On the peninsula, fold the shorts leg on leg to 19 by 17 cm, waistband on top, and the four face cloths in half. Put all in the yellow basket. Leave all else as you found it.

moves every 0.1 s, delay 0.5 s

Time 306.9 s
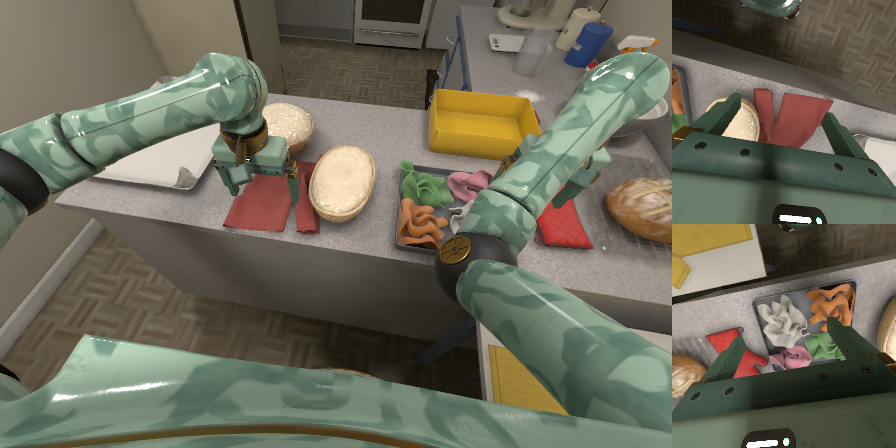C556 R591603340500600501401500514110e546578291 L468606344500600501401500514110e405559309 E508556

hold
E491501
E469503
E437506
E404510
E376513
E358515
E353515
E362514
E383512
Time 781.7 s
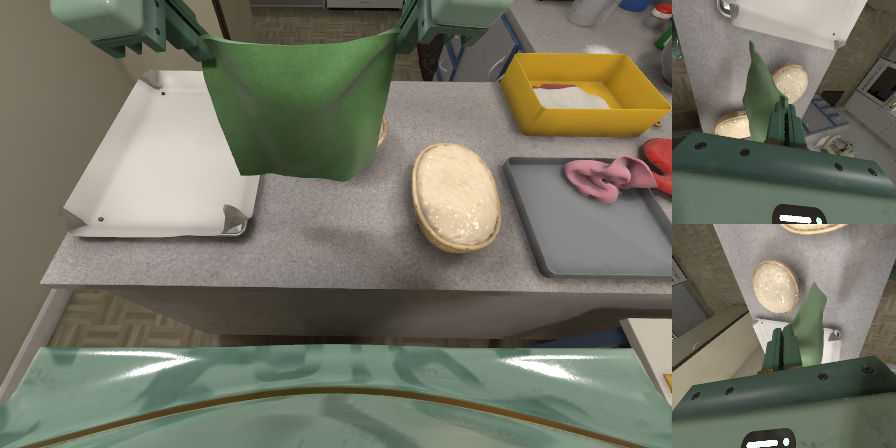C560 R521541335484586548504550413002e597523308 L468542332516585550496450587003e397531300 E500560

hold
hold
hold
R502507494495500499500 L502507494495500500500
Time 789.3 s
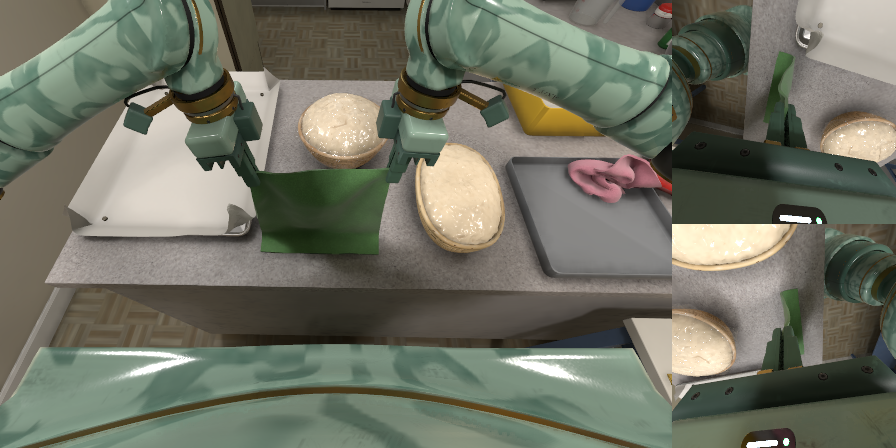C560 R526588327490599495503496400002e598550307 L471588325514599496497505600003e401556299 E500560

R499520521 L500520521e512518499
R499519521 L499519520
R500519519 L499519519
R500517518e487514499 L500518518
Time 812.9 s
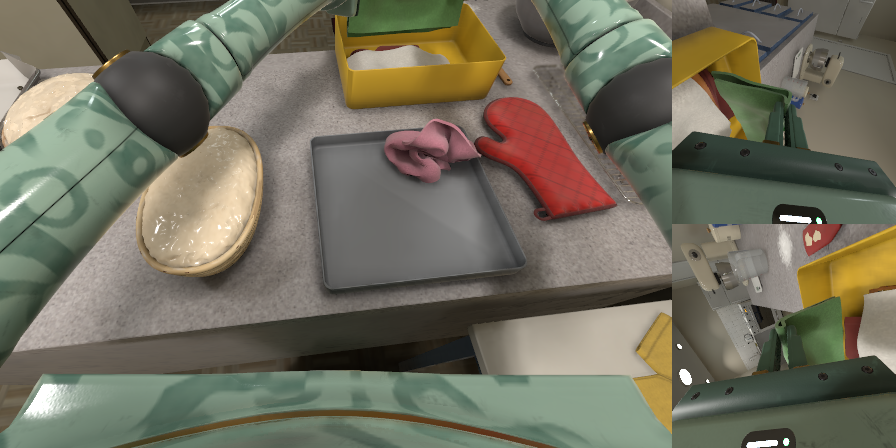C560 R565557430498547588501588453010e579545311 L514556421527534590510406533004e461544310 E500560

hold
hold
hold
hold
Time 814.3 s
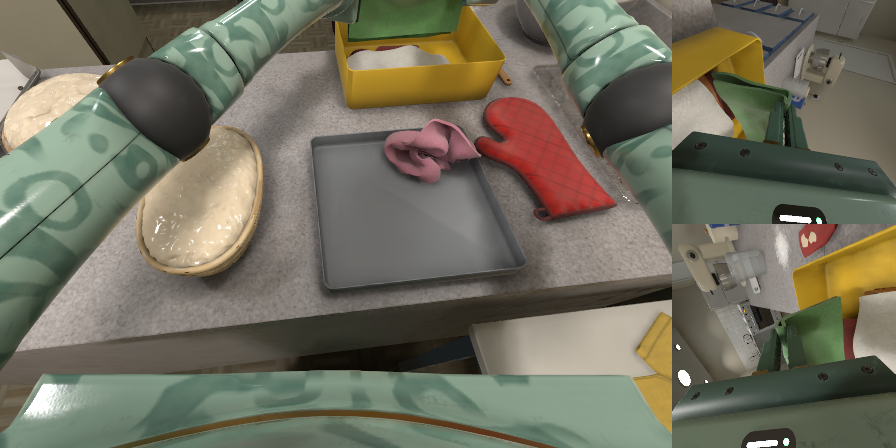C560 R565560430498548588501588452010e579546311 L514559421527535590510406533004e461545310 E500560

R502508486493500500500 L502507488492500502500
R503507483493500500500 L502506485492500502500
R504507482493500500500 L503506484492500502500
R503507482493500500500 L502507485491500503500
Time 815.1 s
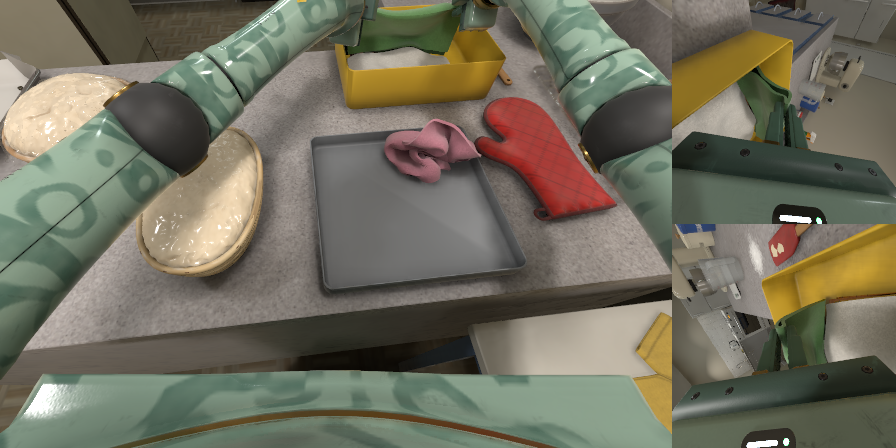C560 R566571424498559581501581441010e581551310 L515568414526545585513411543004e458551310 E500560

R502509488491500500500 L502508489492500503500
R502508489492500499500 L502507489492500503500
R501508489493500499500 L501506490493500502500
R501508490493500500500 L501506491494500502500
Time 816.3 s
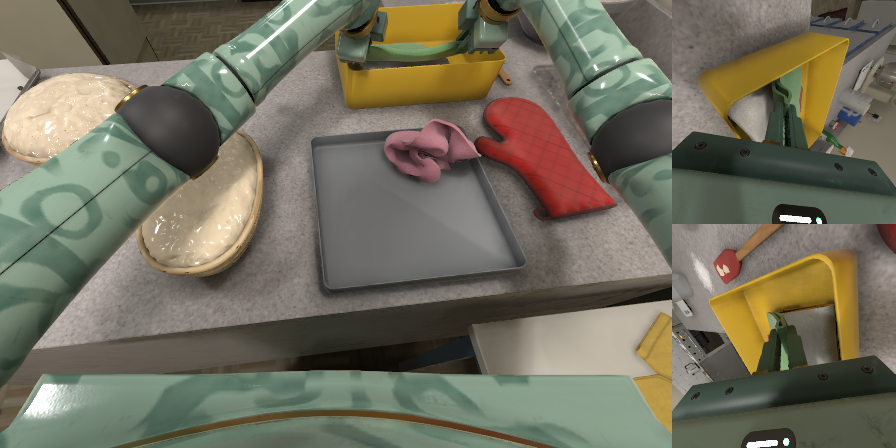C560 R568582409499581558502558419010e585553308 L518578401520571567521430568004e461551309 E500560

L500499500
hold
R500499498499500500500 L500498497499500500500
R500499497 L500498494497500501500
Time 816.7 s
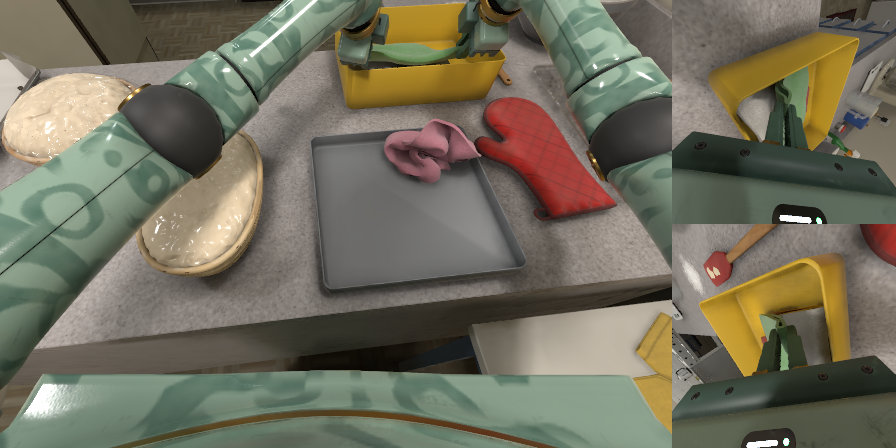C560 R568583408499584555502555416010e585553308 L518579400519574564521433571004e462550309 E500560

R500499496498500500500 L501497492495500502500
R501499496498500500500 L501497492495500502500
R501499497498500500506 L501497493496500501510
L500498497498500500504
R499499499500500500510 L500498499
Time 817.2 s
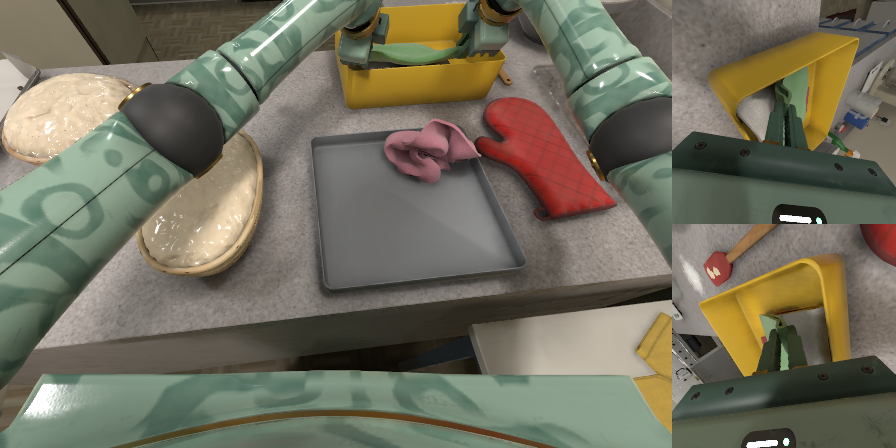C560 R568583407499584554502554416010e585553308 L518579400519574564521433571004e462550309 E500560

R500498499500500500504 L500498499500500500505
hold
hold
R499499500500500500508 L500499500500500500506
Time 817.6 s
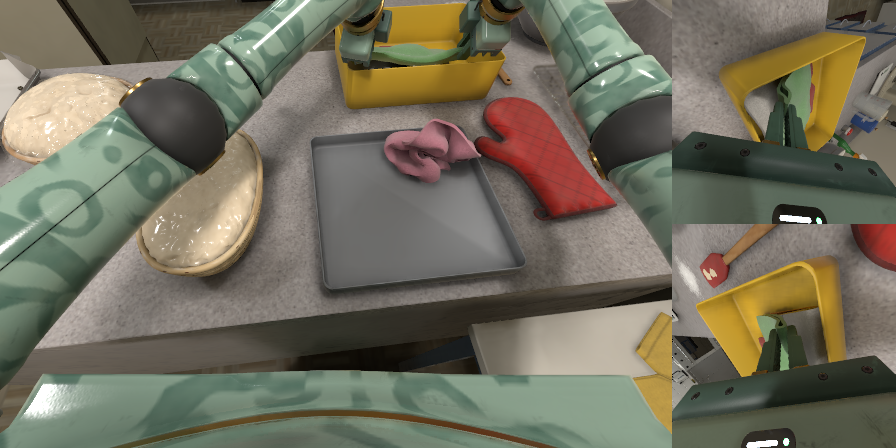C560 R569583406499585552502552415012e584552309 L518578397517579559523438575013e463549309 E500560

hold
R500496498 L500495499501500500503
R501491496501500500500 L500490497502500500500e493498502
R501484495 L500484496502500499503
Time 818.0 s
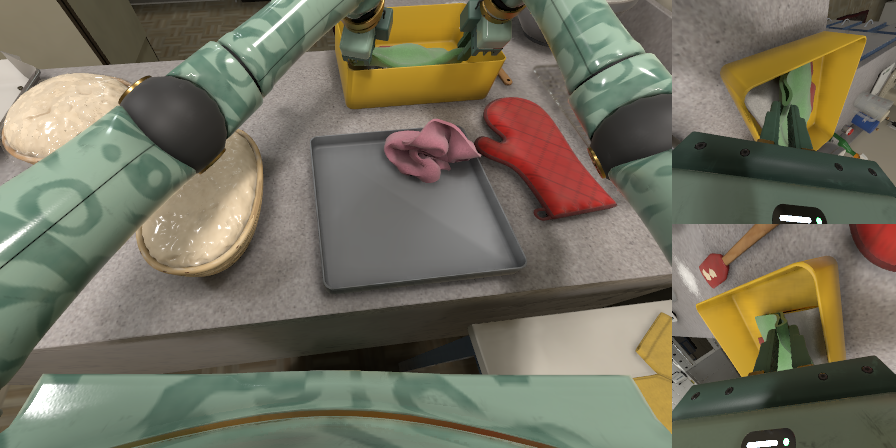C560 R569583406499586552502552414016e584552309 L518578397518579559523438575012e464548309 E500560

R501478493501500500500 L500478495502500499500
R501472492501500500506 L500475494502500499505
R501468491501500500500 L501471492
R501463490501500500505 L502469490501500500506
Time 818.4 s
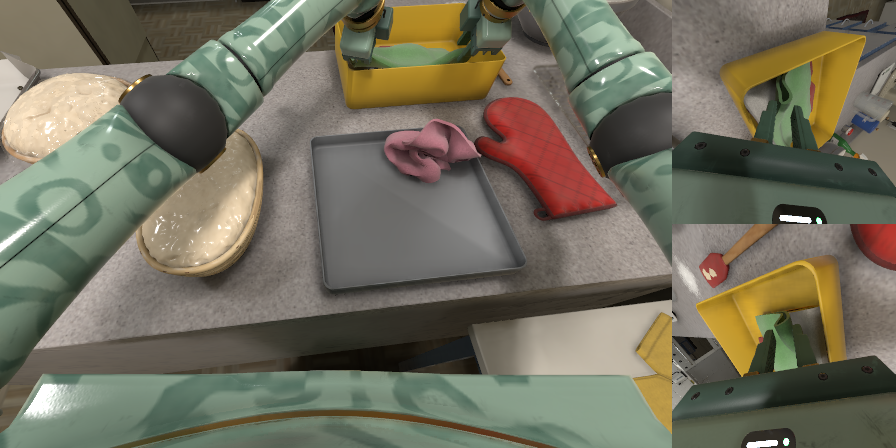C560 R569582406499586551502551414024e584552309 L518577397518579559523438575021e464548309 E500560

R502458489 L502467489502500500500
R502458489501500500505 L502468490502500500505
R501462490 L501470491
R501472492 L501478493501500499500
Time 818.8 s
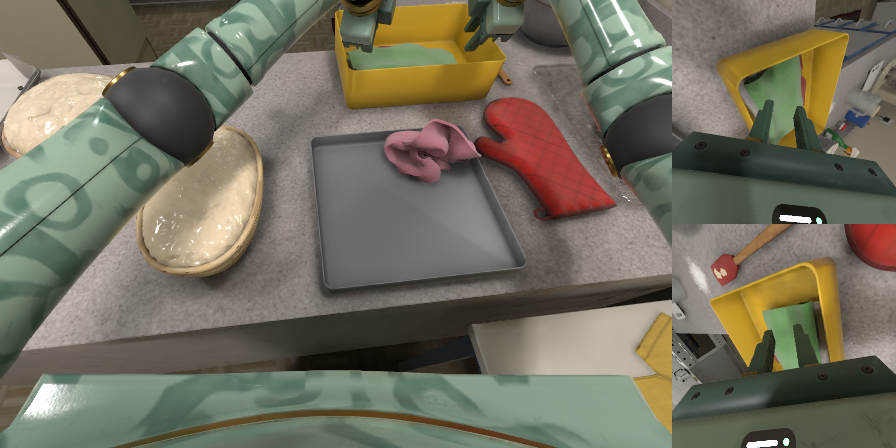C560 R569574404499585553502553415030e588551308 L518569395519576562522435573029e460547310 E500560

R500486496 L500490496
hold
L500499500
hold
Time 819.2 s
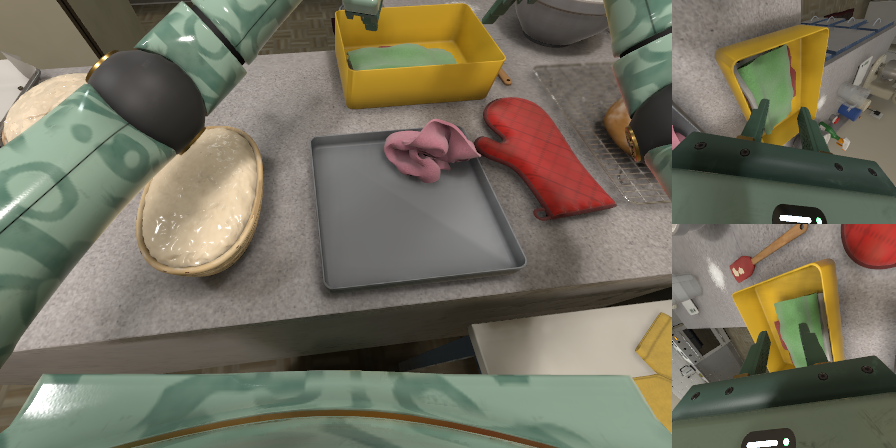C560 R570557399499584554502554416040e590545308 L519556391519575564522434572040e460543311 E500560

R500497499 L500497499
R500491498e501491498 L500492499e503493497
R500483498e499482496 L500483498e505485494
R500476498501500500500e496476495 L500476497e506478492
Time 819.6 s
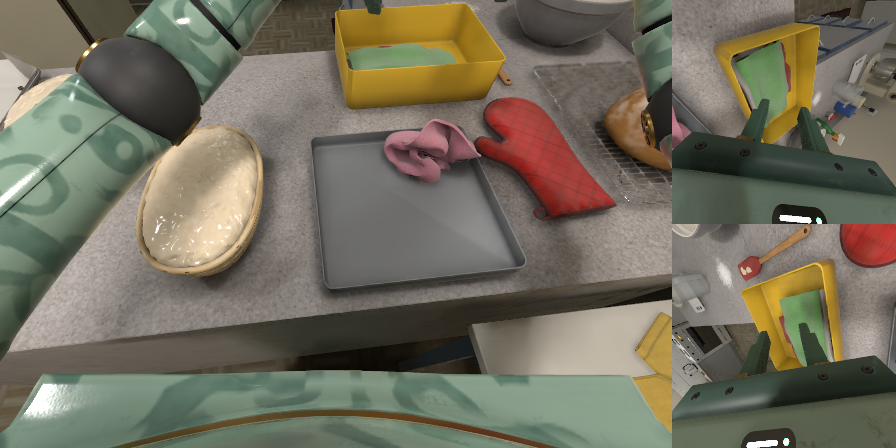C560 R570550398499584555502555416040e590542309 L519551389519574564521433571040e459541311 E500560

R499472498e493473496 L500472497e507474492
R500473499e493473496 L500473499e506473492
R500476500e494474496 L500476500e505474493
R500480499e495477496 L500480500e504477493
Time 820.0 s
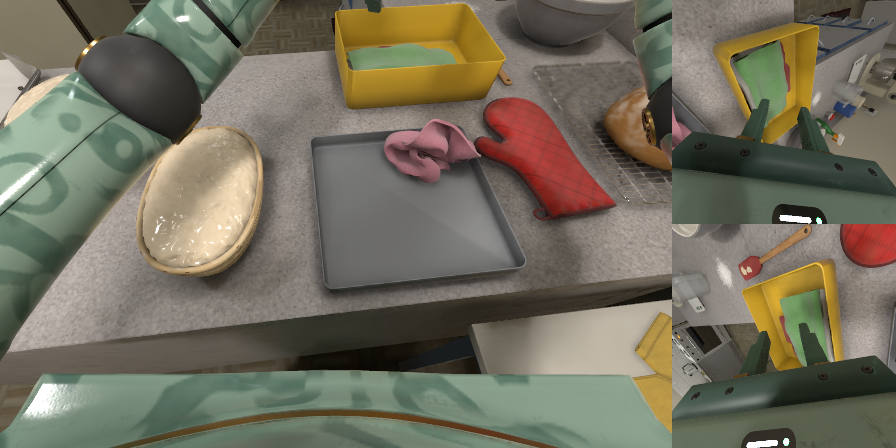C560 R570550398499584554502554416040e590541309 L519550390519574564521433571040e460541311 E500560

R500480499e495477496 L500480500501500500500e504478493
R500478499e494475496 L499478499e505476493
R500477500e493474497 L500478499e505475493
R500477500e493474497 L500477499e506474493
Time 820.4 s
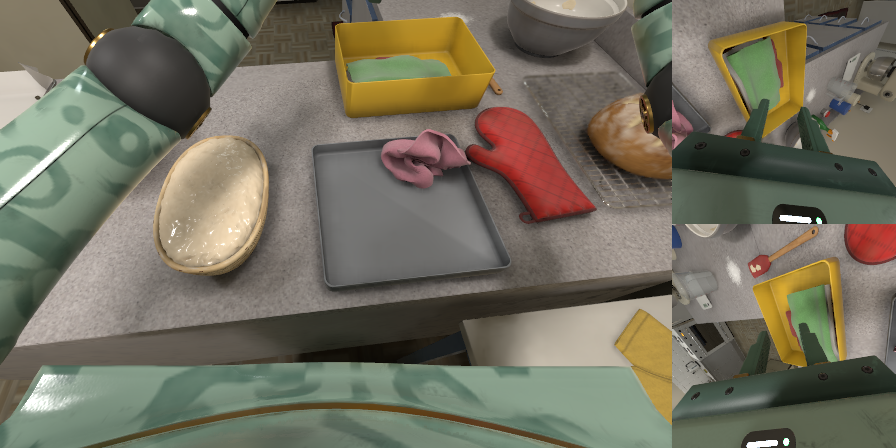C560 R570548401499583555502555417040e588539311 L519548393519574564521433571040e463539311 E500560

R500478500e493474497 L500478500e506474493
R500479500e493475497 L500479500e506474493
R499484500e494478497 L500484500e506477494
R500491500500500500500e495486498 L500490500500500500500e505487496
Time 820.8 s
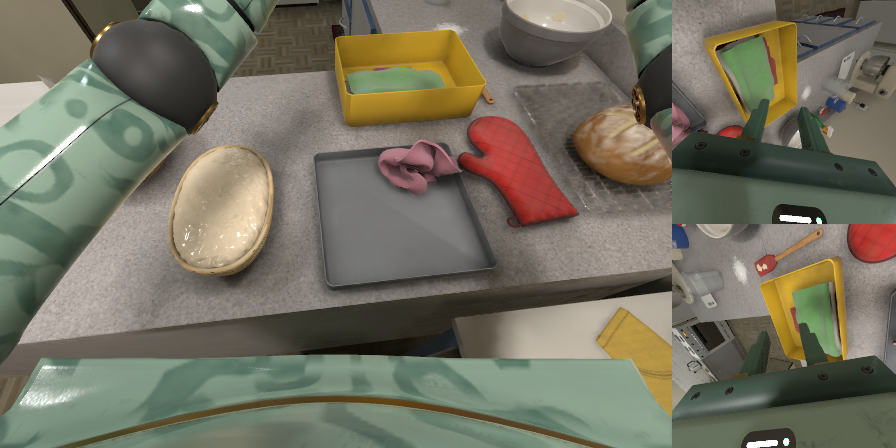C560 R570548404499584555502555416040e585538312 L519548396519574564521433571040e465538311 E500560

R500497500e496495501 L499497500
hold
hold
hold
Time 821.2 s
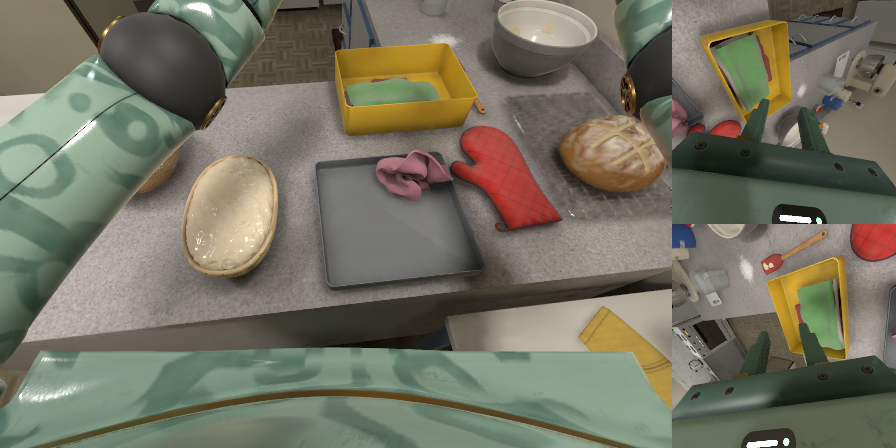C560 R570549407499584555502555416040e582537314 L519549399519574564521433571040e467537311 E500560

hold
L501505493499502498500
L501513486498504496497
L500518482497505495500
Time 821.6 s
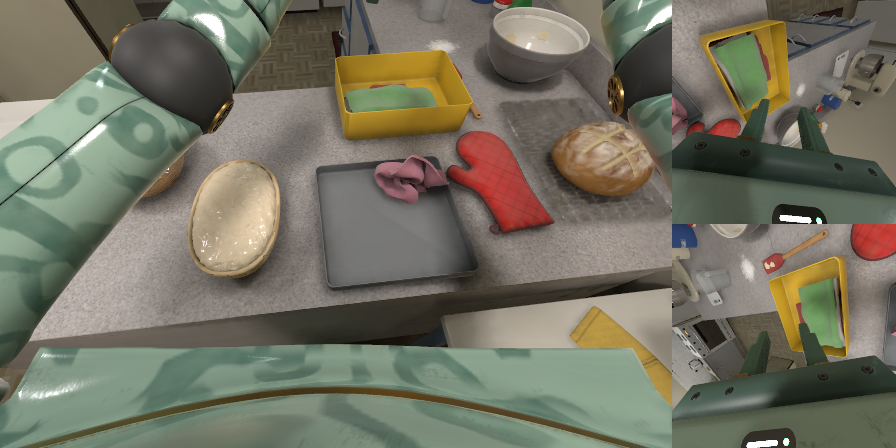C560 R570551409498584555502555416040e581538314 L519551400519574564521433571040e468538311 E500560

L500518479497506495500
L501520477497506494500
L501522475497506495500
L501523474497506495500
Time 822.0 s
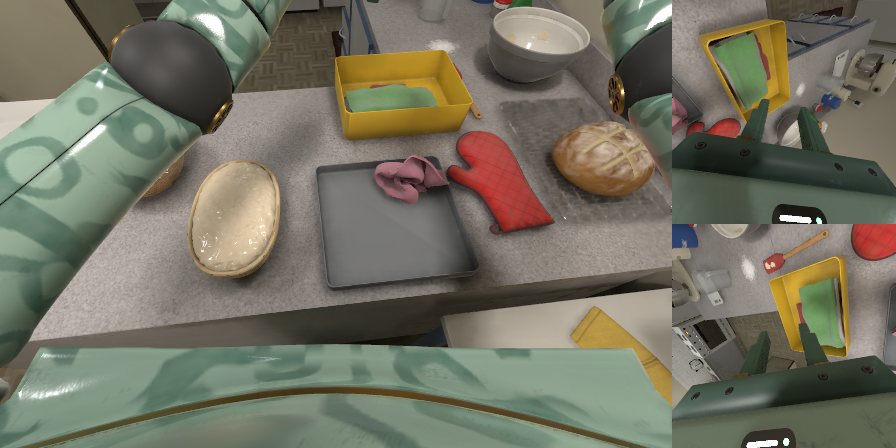C560 R570551409499584555502555416040e581537314 L520552399521574564521433571040e467539312 E500560

L500524474497506495500
L500525473496506494497
L500525472496506494500
L500526473497506495500
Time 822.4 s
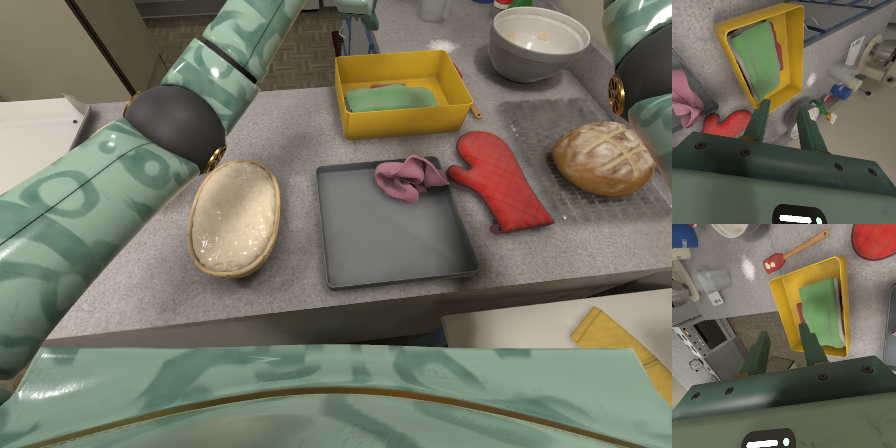C560 R570551409499584555502555416040e581538314 L520560391531574559522434571037e461554311 E500560

L501527474497507495500
L501527475497506495500
L502526476497506494497e492526481
L502525478497506495500
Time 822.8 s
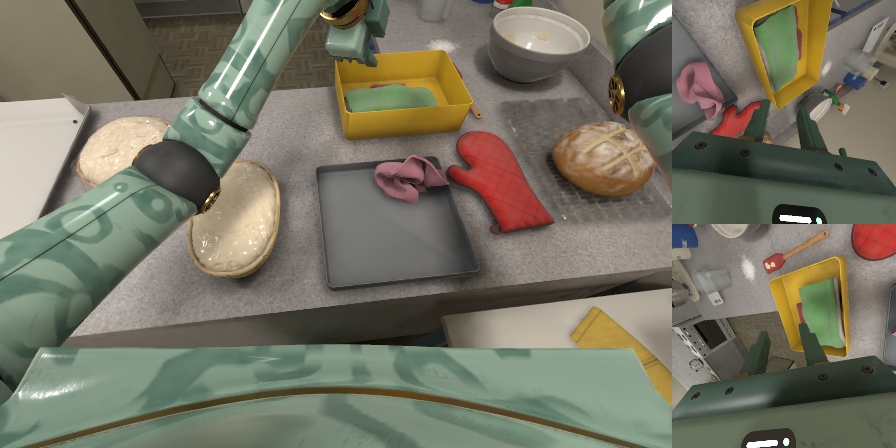C560 R570551409499584555502555416040e581538314 L520570380542574553523435572035e455568306 E500560

L502525480497506495500
L501525483497506495500
L502523486497506494500
L503523489498505495500
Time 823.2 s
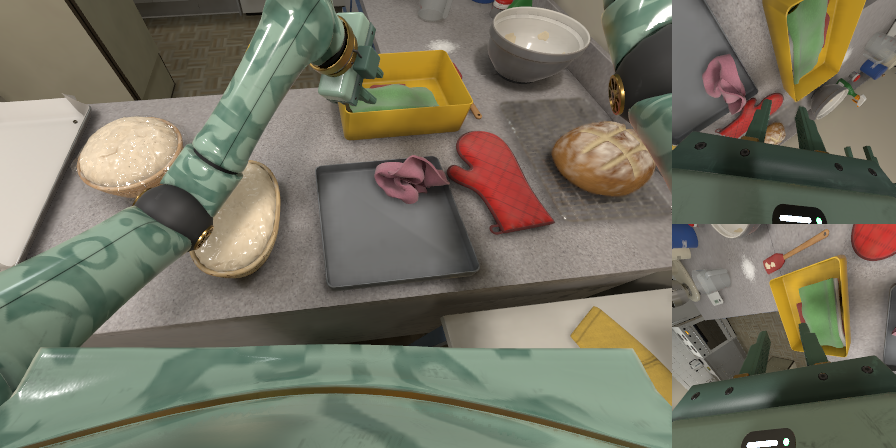C560 R570551409499584555502555416040e581538314 L520581370551572547524436573034e450580300 E500560

L505524491498504496497
L507525493498504496500
L509525494498505496500
L511524494498505496500
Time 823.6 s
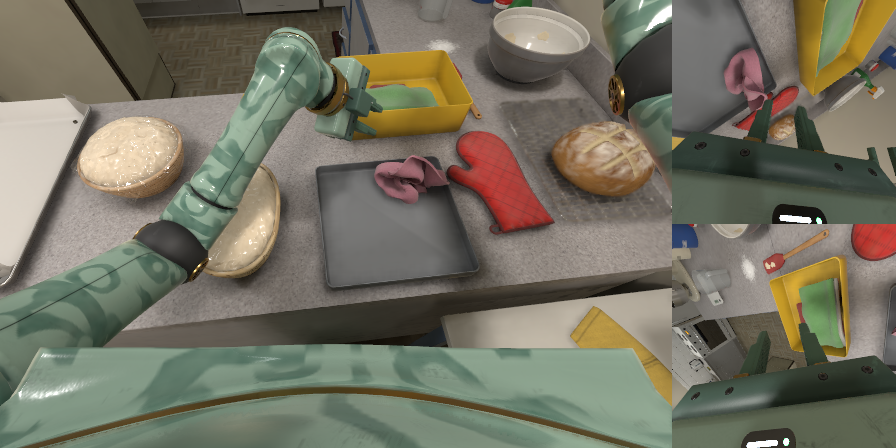C560 R570551409499584555502555416040e581538314 L521592362560569539526437573031e447589292 E500560

L511523494498504496500e508507491
L510520495498504496500
L508517496498503496497
L504509498499502498500
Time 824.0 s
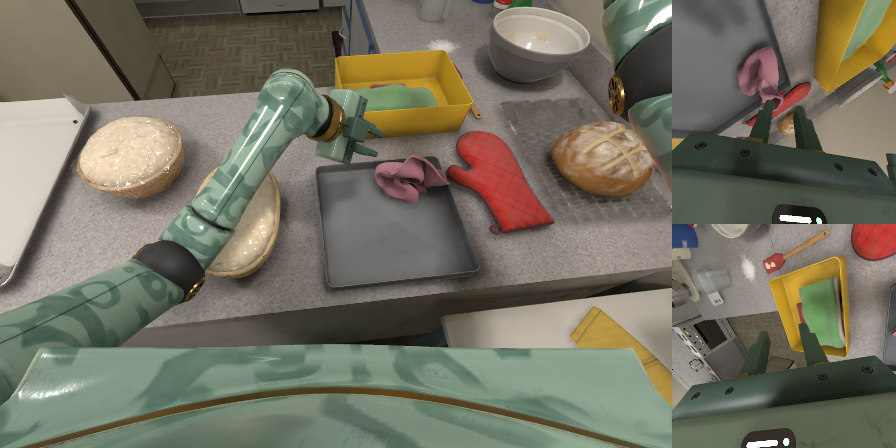C560 R570551409499584555502555416040e581538314 L523602358567566532526437573028e445594287 E500560

L501503499
hold
hold
hold
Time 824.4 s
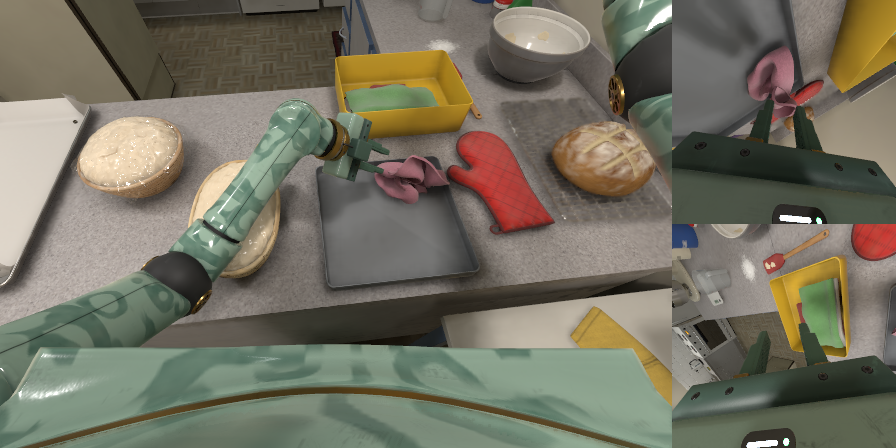C560 R570551409499584555502555416040e581538314 L528612356573563526528438573028e448596284 E500560

hold
L503502501500500500503
L506506502
L508508503
L509507502
L508506502
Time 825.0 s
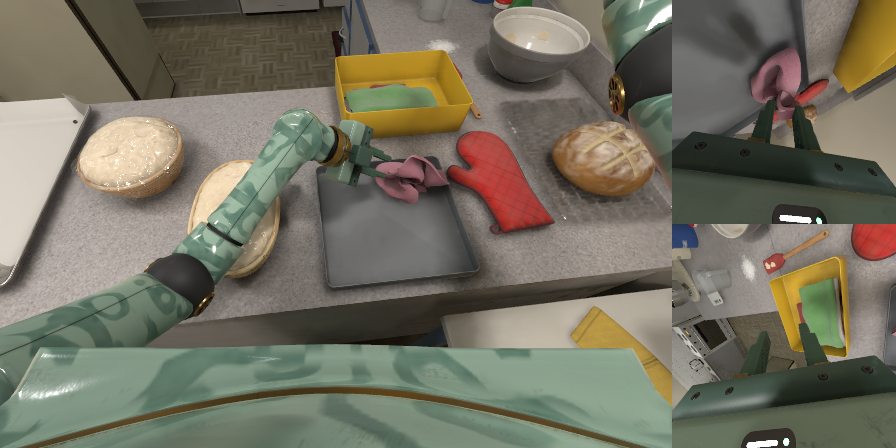C560 R570551409499584555502555416040e581538314 L529615355575562524528438574025e448597283 E500560

L506506502
L506505502
L506505501
L506504501
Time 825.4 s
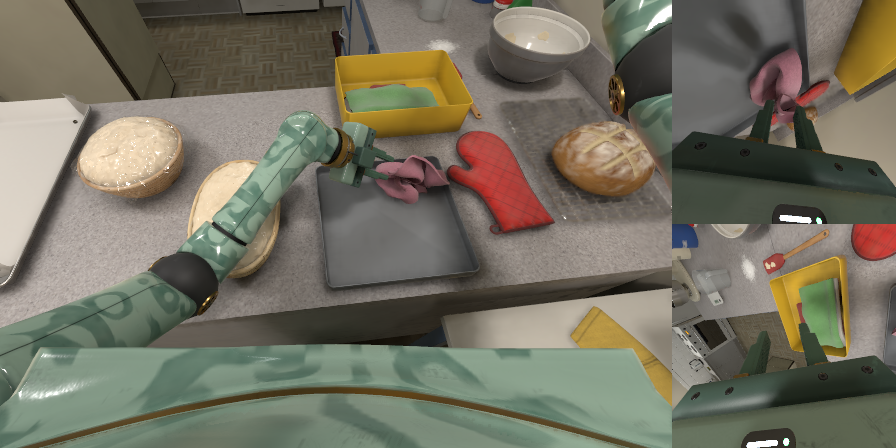C560 R570551409499584555502555416040e581538314 L531617356575562523528438574028e450596284 E500560

L505503501
L505503501
L504503501
hold
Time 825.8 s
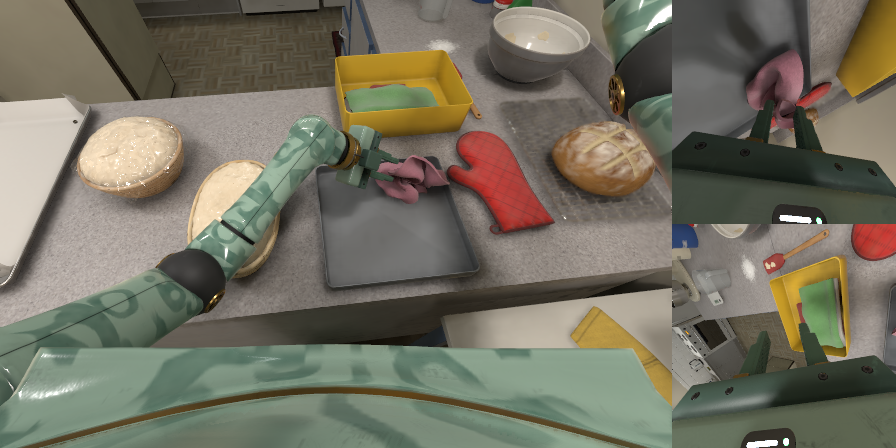C560 R570551409499584555502555416040e581538314 L534620357575562523528438574028e453595285 E500560

hold
hold
L500500499500500500495
L501501499500500500490
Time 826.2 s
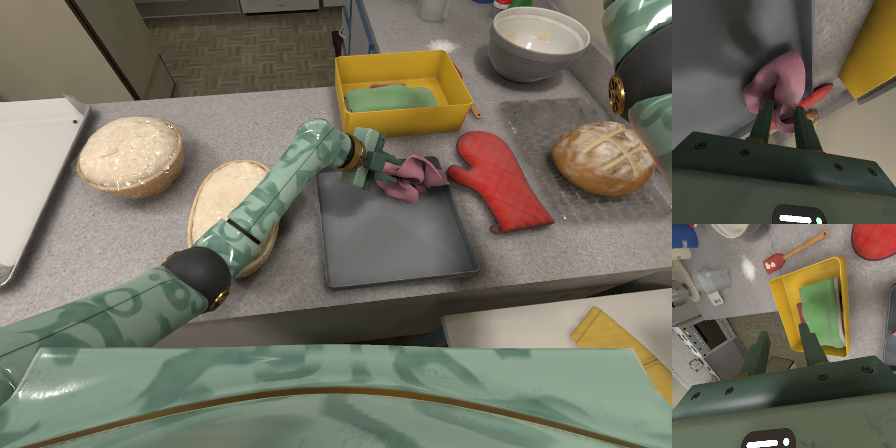C560 R570551409499584555502555416040e581538314 L537622358575562523528438574028e455595285 E500560

hold
L500501499
hold
hold
L500499499500500500494
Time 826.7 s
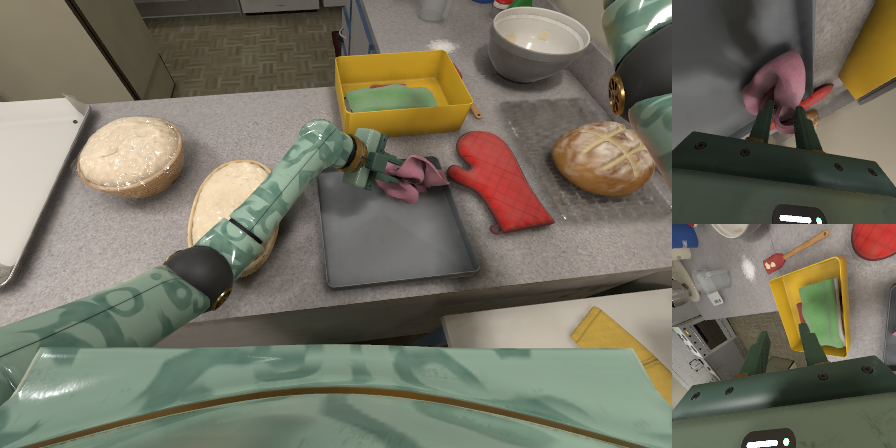C560 R570551409499584555502555416040e581538314 L537622358575562524528438574028e456594285 E500560

hold
hold
hold
hold
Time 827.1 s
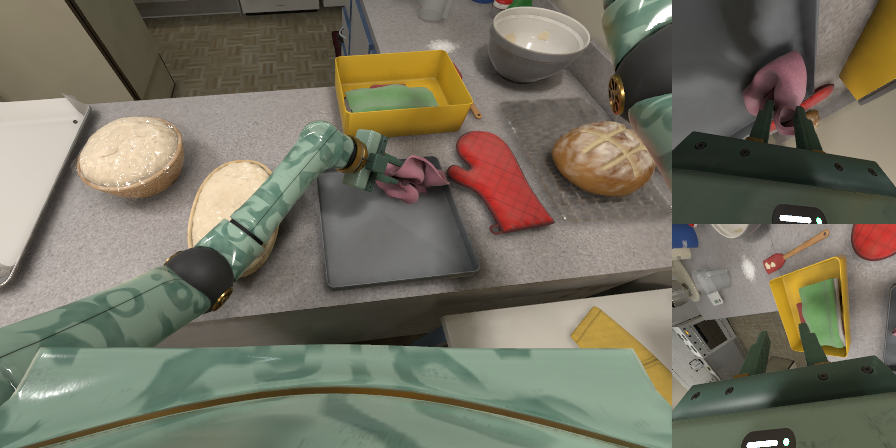C560 R570551409499584555502555416040e581538314 L537623358575562524528438574018e456594285 E500560

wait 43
L500500500501500500494
L500500500501500500494
L500500500500500500504
L500499499
hold
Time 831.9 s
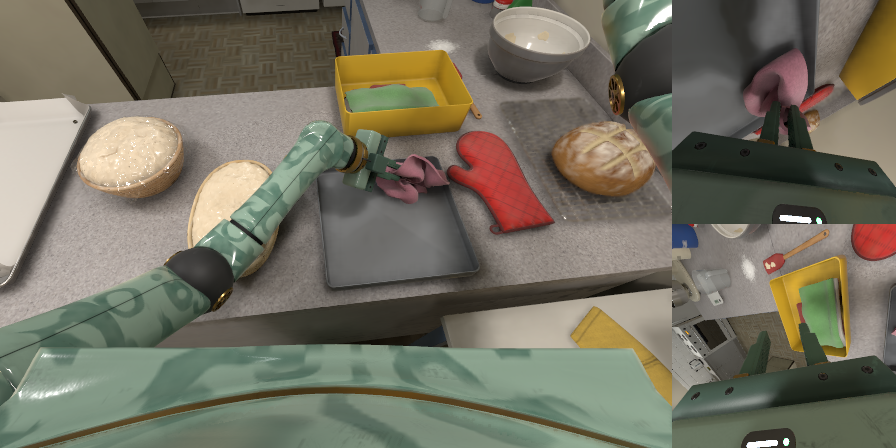C560 R570551409499584555502555416040e581538314 L537623358575562523528438574012e456594285 E500560

hold
hold
L500500500500500500495
hold
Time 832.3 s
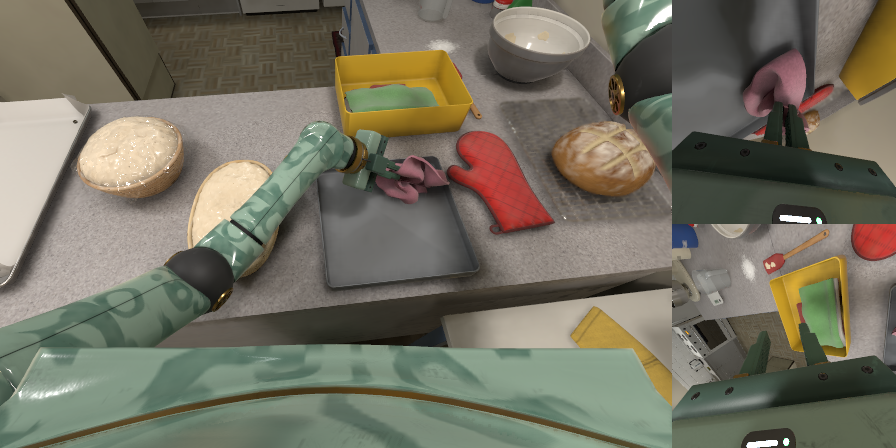C560 R570551409499584555502555416040e581538314 L537623358575562524528438573006e456594285 E500560

hold
hold
hold
hold
hold
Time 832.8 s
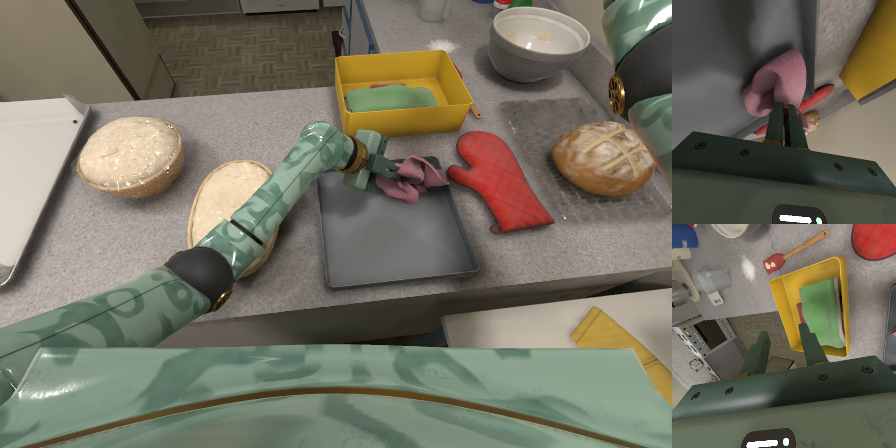C560 R570551409499584555502555416040e581538314 L538623358575562524528438573003e456594285 E500560

hold
R501500495498500503500 L500492499496495502500
R502501490497499506500 L500484499492489504500
R503502486496498508500 L501479498490486505500
R503502485496498508500 L501477497490486505500
R503502485496498508500 L501476497490486504500
R502502485497498508500 L500478498490486504500
R501503485497498507500 L499479498489486505500
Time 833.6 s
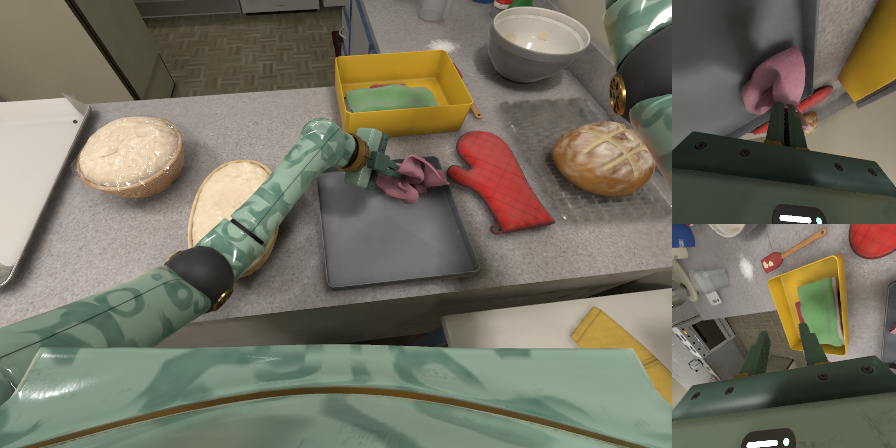C560 R570551407496584553501553415040e581538314 L538621358573564525525441577003e456594285 E500560

R501502486496498507500 L499480496489486505500
R501503486496498507500 L498481495489486505500e508487511
R501503486497498507500 L498482495489486506500e504484515
R500504487497498506500 L498483496489486506500e504481517
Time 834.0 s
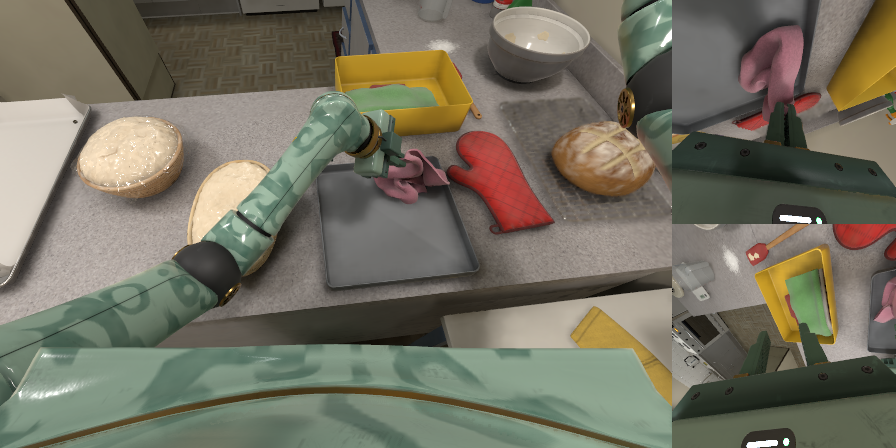C560 R571552401485586549497549413040e586541313 L538611357563572529511454588003e459593286 E500560

R500504487497498506497 L499483495489485505500e505480516
R501504487496498507500 L499483494489485505500e505479515
R500504486496498507500 L499483494489486505500e505478515
R500505486497498507500 L499483494489486505500e505476515
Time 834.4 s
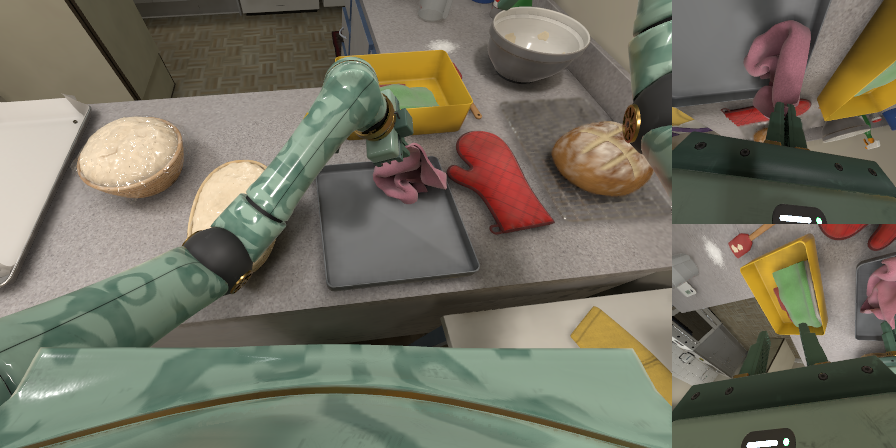C560 R572553396475586544495545411040e590545311 L537603356551581529495469595003e463588290 E500560

R501505487497498507500 L498483494489485505500e505475514
R500505487497498507500 L498483493489485505500e504474514
R500505486497498506500 L499482492489486505500e504472514
R500506485496498506500 L499481492489486505500e504470513
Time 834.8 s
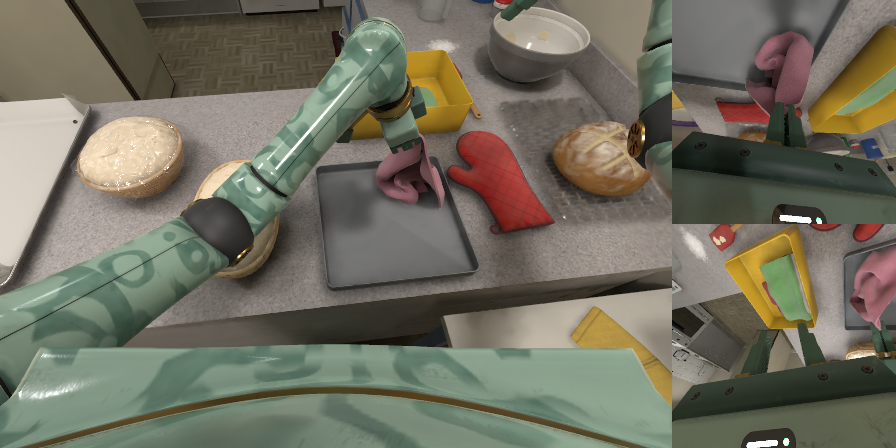C560 R572555390465585539494540408037e593549309 L537596354539589526476482596003e465580296 E500560

R500505485496498507500 L499481492489485505500e504468512
R501506485497498507500 L499480491489485505500e503467510
R500506485497498507497 L499480491489486504500e502466510
R500506484497498507497 L499478490489487503500e500465509
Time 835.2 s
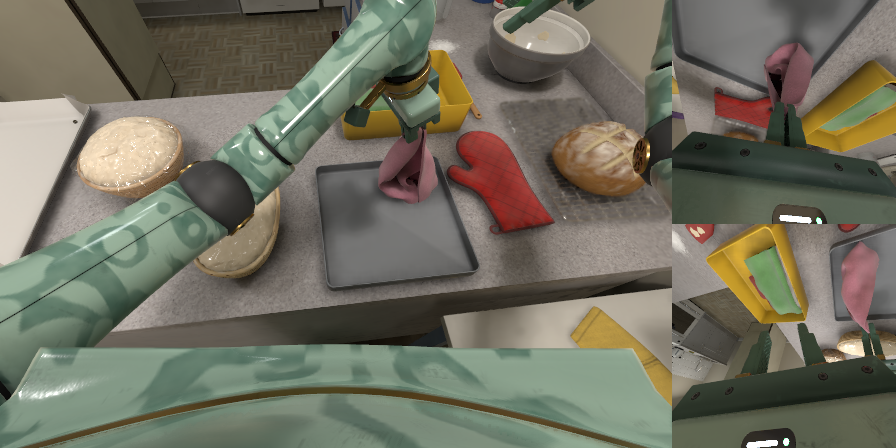C560 R572557385456583535492535407037e597553306 L536589351527594519457495590003e467570302 E500560

R499507483496498508500 L497476489488488502500e499468507
R499507482496497508500 L496474488488489501500e500470506
R498509481496497508500 L496473486487489501500e497471504
R498509480497498508500 L495473485487489501500e495473503
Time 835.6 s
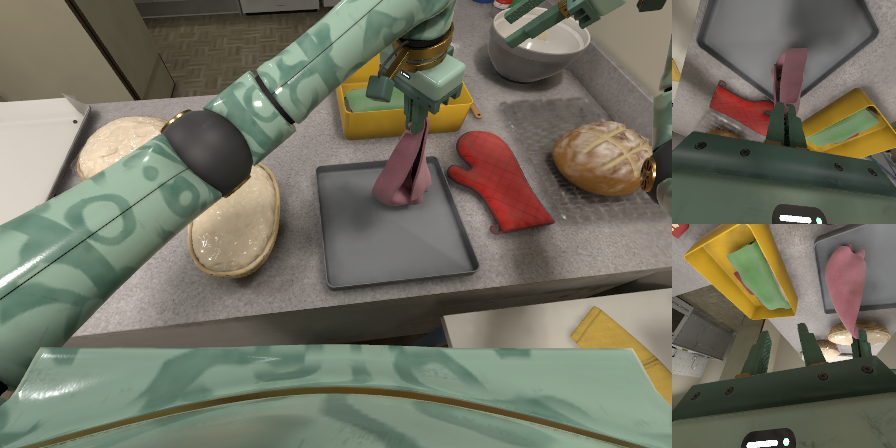C560 R573560379448580530492530405035e601557303 L536581348518598509439504579003e469557307 E500560

R497509480496498508500 L494472484487488501500
R496509480496498507500 L493472484487488501500
R495509481496498507500 L492473484488489501500
R495509481496497508500 L492475484488489501500
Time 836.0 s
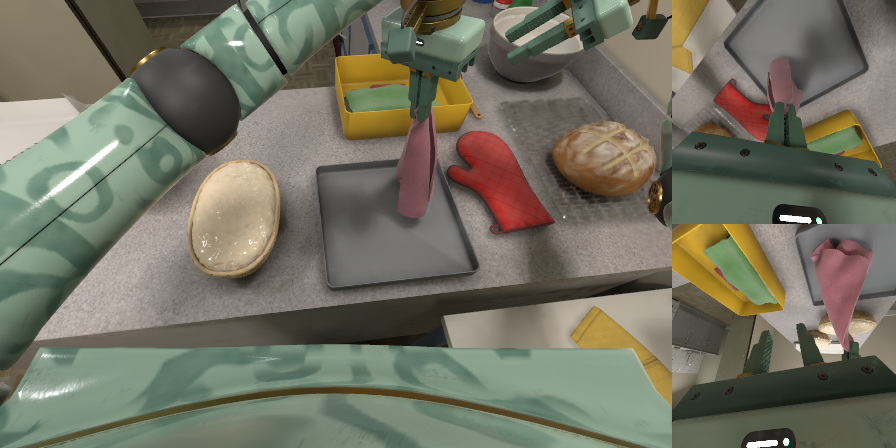C560 R573563372438575524492524403034e605562298 L535571343514599495426514566003e468543311 E500560

R495509482497497508497 L492476484487489501500
R495508484497498508500 L492480486487489501500
R495507485496498508500 L492484487488490500500
R495506487497498506500 L494487488490491495500
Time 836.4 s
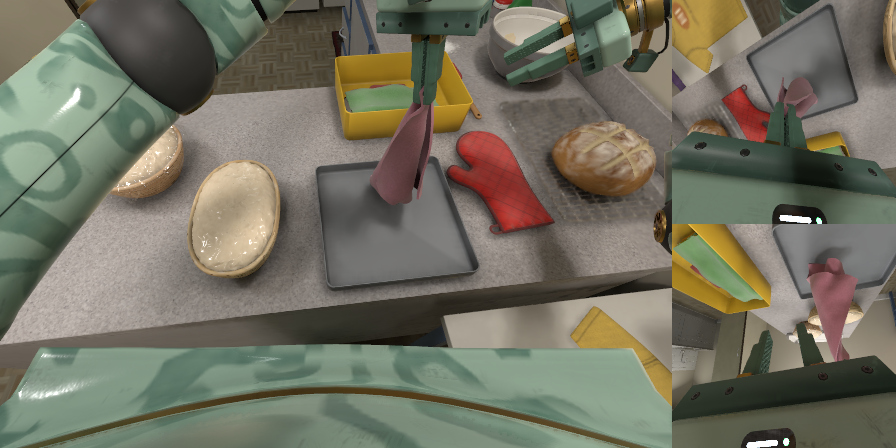C560 R571568363430569519492518402034e609568292 L532560337515597480416524549003e466532312 E500560

R494506488498498505500 L494488490492492491500
R493505489498498505500 L493489491493492489500
R492505489497499505500 L493490491493492488500
R492505489497499504500e497511493 L493490491493492488500
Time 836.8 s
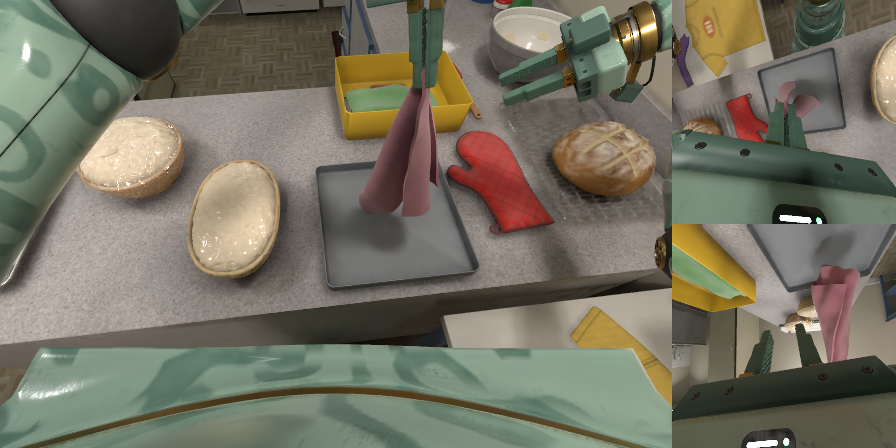C560 R569571356422561513493513401031e611573286 L529550331519592466409529530003e462525313 E500560

R492505489498498504500 L493491491493493488500
R492505490498498505500 L493491492493493488500e478525500
R492504491498499505500 L493491493493493488500
R492503492498499505500 L494492493493492488500
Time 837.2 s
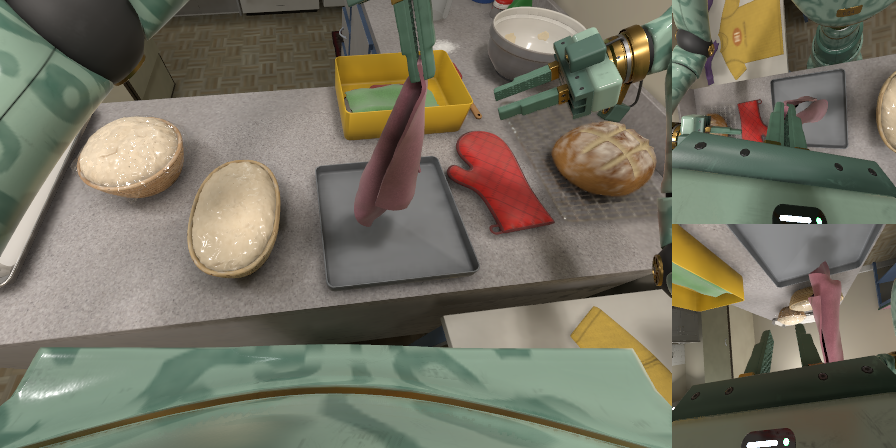C560 R567574352417555509495508400031e612577282 L527546326534585459411543515003e452527315 E500560

R493503493498498504500 L495493494493492488500
R494503494498498504500 L496494495493493488500
R495502495498499504500 L497495496494493489500
R497501496499499503500 L498496497496495492500
